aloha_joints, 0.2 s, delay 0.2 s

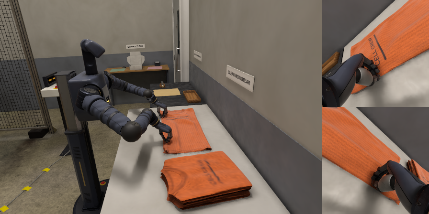R joints 67 42 -93 121 -152 79 -93, 476 -115 837, 0 1 -100, 100 0 0, 0, tips 15 44 123, 21 55 124, 4 53 124, -13 52 122, -28 53 109. L joints 33 62 -52 123 31 -67 59, 478 258 838, 0 -1 -100, -100 0 0, 3, tips 15 -38 124, 21 -55 125, 5 -56 125, -13 -57 122, -28 -59 109. Torso joints 679. Base. Camera 415 -1249 1499, 3 93 -36, 100 -6 -5
[0.569, 1.087, -0.916, 2.143, 0.548, -1.178, 1.021, 0.03, 0.015, -0.038, 0.124, 0.021, -0.055, 0.125, 0.005, -0.056, 0.125, -0.013, -0.057, 0.122, -0.028, -0.059, 0.109, 1.161, 0.734, -1.626, 2.118, -2.655, 1.382, -1.617, 0.00, 0.015, 0.044, 0.123, 0.021, 0.055, 0.124, 0.004, 0.053, 0.124, -0.013, 0.052, 0.122, -0.028, 0.053, 0.109, 0.679, 0.000, 0.000, 0.000]

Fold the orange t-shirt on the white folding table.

[0.557, 1.122, -0.907, 2.130, 0.567, -1.139, 1.006, 0.05, 0.015, -0.037, 0.124, 0.021, -0.057, 0.125, 0.004, -0.058, 0.126, -0.013, -0.057, 0.122, -0.028, -0.059, 0.109, 1.160, 0.772, -1.628, 2.125, -2.655, 1.356, -1.631, 0.00, 0.015, 0.042, 0.124, 0.021, 0.055, 0.124, 0.004, 0.054, 0.125, -0.013, 0.051, 0.122, -0.028, 0.053, 0.109, 0.679, 0.000, 0.000, 0.000]
